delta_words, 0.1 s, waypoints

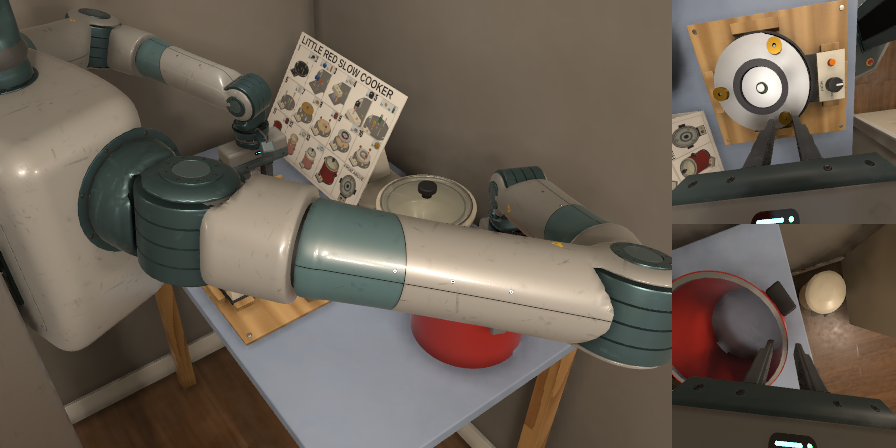R 247 830 751, -1 100 0, 17 0 -99, 38. L -175 848 1074, -1 100 1, -81 0 -58, 32. Base. Camera 961, -1 64 77, 100 2 0

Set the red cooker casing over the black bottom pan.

R down 25 tipright 1 close 38 L left 7 up 32 away 65 tipaway 0 B501500500
